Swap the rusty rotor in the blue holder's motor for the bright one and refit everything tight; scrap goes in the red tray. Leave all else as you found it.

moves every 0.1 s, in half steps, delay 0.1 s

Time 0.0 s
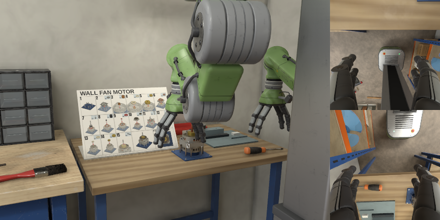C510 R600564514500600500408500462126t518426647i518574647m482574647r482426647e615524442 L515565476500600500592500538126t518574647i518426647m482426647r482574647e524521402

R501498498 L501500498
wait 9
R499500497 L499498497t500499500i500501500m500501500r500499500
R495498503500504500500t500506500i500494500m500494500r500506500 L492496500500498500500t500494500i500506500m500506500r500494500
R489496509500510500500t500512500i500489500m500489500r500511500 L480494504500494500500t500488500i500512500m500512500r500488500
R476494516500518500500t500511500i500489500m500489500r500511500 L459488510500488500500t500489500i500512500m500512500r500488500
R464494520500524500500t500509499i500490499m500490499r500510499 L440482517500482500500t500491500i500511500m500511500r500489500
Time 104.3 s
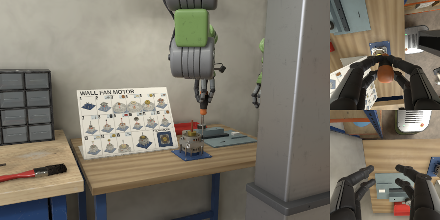C510 R614552571500600500409500459048t519468646i518532647m482532647r482468647e609505495 L542543548500600500507500400008t519513646i518489646m482489646r482512646e528503476

L499498496500612500500i502518491m502517492r502479490
L499498496500612500500i502518492m502517492r502479490
L499498497501612498500i502518492m502517492r502479490
L499498497501612498500i502518492m502517492r502479490
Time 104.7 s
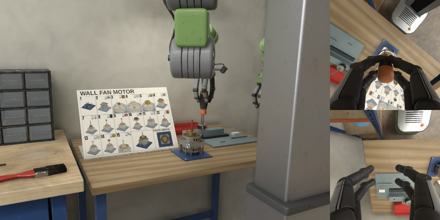C510 R614552570500600500409500459048t519468646i518532647m482532647r482468647e609505495 L542542548500600500431500428008t519513646i518489646m482489646r482512646e528500475

L499500497500612500500i502518492m502517492r502479490
L499498496500612500500i502518491m502517492r502479490
L499496496500612500500i502518491m502517492r502479490
L499498496500612500500i502518491m502517492r502479490
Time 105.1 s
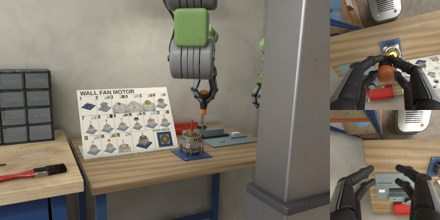C510 R614552571500600500409500459048t519468646i518532647m482532647r482468647e609505495 L542543548500600499400500502008t519513646i518489646m482489646r482512646e528496474

L499498497500612500500i502518492m502517492r502479490
L499498497501610498500i502518492m502517492r502479490
L499498497503610499500i502518492m502517492r502479490
L498498495502612501500i502518491m502517492r502479490e499492497
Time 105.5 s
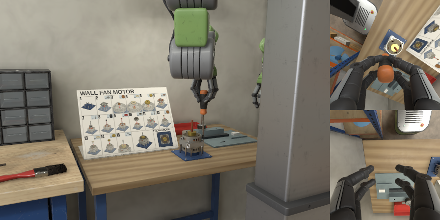C510 R614552571500600500409500459048t519468646i518532647m482532647r482468647e609505495 L542543548500600500434500575008t519513646i518489646m482489646r482512646e527492473

L499498496500612500500i502518491m502517492r502479490
L499498497500612500500i502518491m502517492r502479490e501496504
L499498497500612500500i502518492m502517492r502479490e499502504
L497498497500612500500i502518492m502517492r502479490
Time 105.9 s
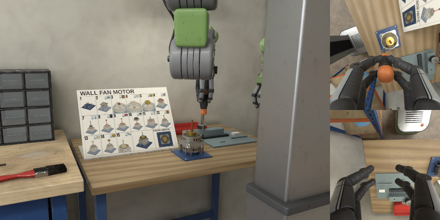C510 R614552570500600500409500459048t519468646i518532647m482532647r482468647e609505495 L542543548500600500511500599008t519513646i518489646m482489646r482512646e527492473

L499496497500612500500i502518492m502517492r502479490
L499498496500612500500i502518491m502517492r502479490
L499498496501610498500i502518491m502517492r502479490
L497500497501598498500i502518491m502517492r502479490
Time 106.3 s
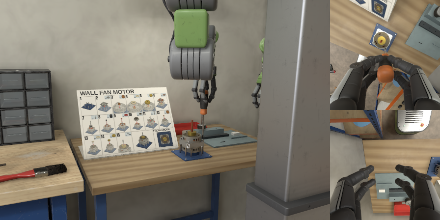C510 R614552571500600500409500459048t519468646i518532647m482532647r482468647e609505495 L542543548500600500580500559008t519513646i518489646m482489646r482512646e527488472

L499504497501580498500i502518492m502517492r502479490
L499508497502546501500i502518492m502517492r502479490
L499512496502512501500i502518492m502517492r502479490
L499508496500472500500i502518491m502517492r502479490
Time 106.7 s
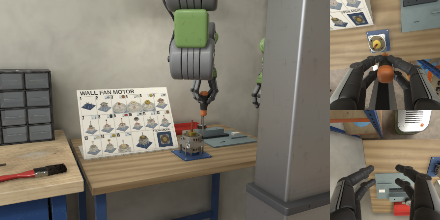C510 R614552571500600500409500459048t519468646i518532647m482532647r482468647e609505495 L542544548500600500596500526008t519513646i518489646m482489646r482512646e527487472

L499504496500446500500i502518491m502517492r502479490
L497504497500456500500i502518491m502517492r502479490
L497504497i502518492m502517492r502479490
Li502518492m502517492r502479490
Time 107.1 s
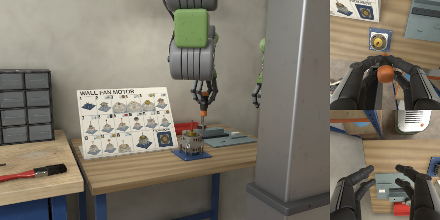C510 R614552570500600500409500459048t519468646i518532647m482532647r482468647e609505495 L542544548500600501586500550008t519513646i518489646m482489646r482512646e527489472

Li502518492m502517492r502479490
L499504496500490500500i502518492m502517492r502479490
L499504496500452500500i502518492m502517492r502479490
L498504495498412499500i502518492m502517492r502479490
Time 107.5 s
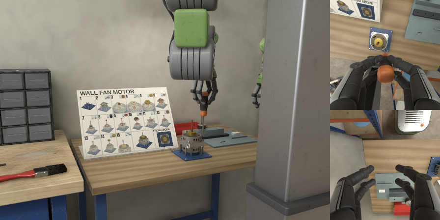C510 R614552570500600500409500459048t519468646i518532647m482532647r482468647e609505495 L542544548500600501579500562008t519513646i518489646m482489646r482512646e527490472

L498504495498390499500i502518492m502517492r502479490
L499504496500386500500i502518492m502517492r502479490
L499504496500386500500i502518492m502517492r502479490
L499504496498386499500i502518492m502517492r502479490
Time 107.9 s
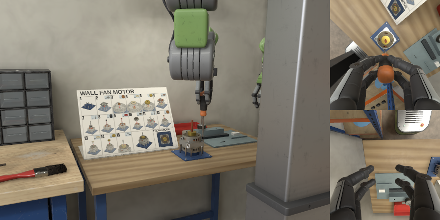C510 R614552570500600500409500459048t519468646i518532647m482532647r482468647e609505495 L542544548500600501510499600008t519513646i518489646m482489646r482512646e527495472

L499504496498384499500i502518492m502517492r502479490
L499504497500384500500i502518492m502517492r502479490
L499504497500386500500i502518492m502517492r502479490
L498504495498386499500i502518492m502517492r502479490
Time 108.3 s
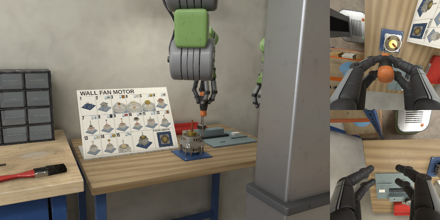C510 R614552570500600500409500459048t519468646i518532647m482532647r482468647e609505495 L542544548500600501433499574008t519513646i518489646m482489646r482512646e528499474

L498504495498386499500i502518492m502517492r502479490
L499504497500386500500i502518492m502517492r502479490
L499504497500386500500i502518492m502517492r502479490
L499504497500386500500i502518492m502517492r502479490
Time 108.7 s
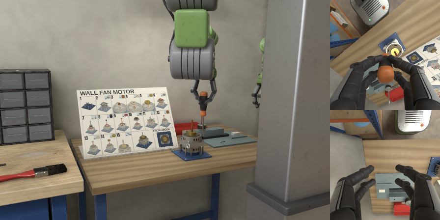C510 R614552570500600500409500459048t519468646i518532647m482532647r482468647e609505495 L542544548500600500400500501008t519513646i518489646m482489646r482512646e528504475

Re499502502 L499504497500384500500i502518492m502517492r502479490e501506504
L499504496500384500500i502518492m502517492r502479490e499500502
L498504495500386500500i502518492m502517492r502479490e497502501
L498504495500386500500i502518492m502517492r502479490e499506504
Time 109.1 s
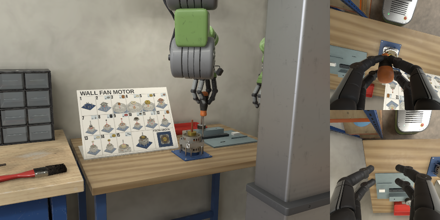C510 R614552570500600500409500459048t519468646i518532647m482532647r482468647e609505495 L542544548500600500432500427008t519513646i518489646m482489646r482512646e528504475

L497504497500386500500i502518492m502517492r502479490e497504503
L497504497500386500500i502518492m502517492r502479490e497502501
L497504497500384500500i502518492m502517492r502479490e498504499
L498502495500392500500i502518492m502517492r502479490
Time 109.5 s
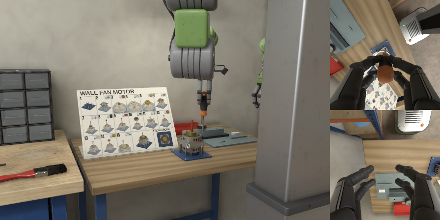C510 R614552571500600500409500459048t519468646i518532647m482532647r482468647e609505495 L542544548500600500508500400008t519513646i518489646m482489646r482512646e528504476

L498494495500432500500i502518492m502517492r502479490
L499486496500480500500i502518492m502517492r502479490
L499486497500540500500i502518492m502517492r502479490
L499492497500586500500i502518491m502517492r502479489
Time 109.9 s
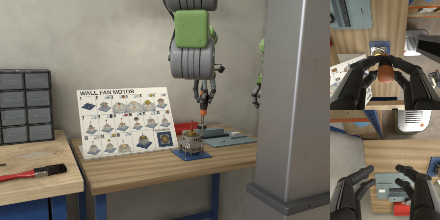C510 R614552571500600500409500459048t519468646i518532647m482532647r482468647e609505495 L542543548500600500524500403008t519513646i518489646m482489646r482512646e528504476

L499496496500608500500i502518491m502517492r502479489
L499498496501612498500i502518491m502517492r502479490
L499498496501612498500i502518491m502517492r502479490
L499498497500612500500i502518492m502517492r502479490
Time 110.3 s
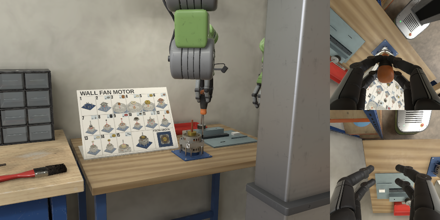C510 R614552570500600500409500459048t519468646i518532647m482532647r482468647e609505495 L542542548500600500447500415008t519513646i518489646m482489646r482512646e528500475

L499498497500612500500i502518492m502517492r502479490
L499498496500612500500i502518492m502517492r502479490
L499498496500610500500i502518491m502517492r502479490
L499498496502612501500i502518491m502517492r502479490
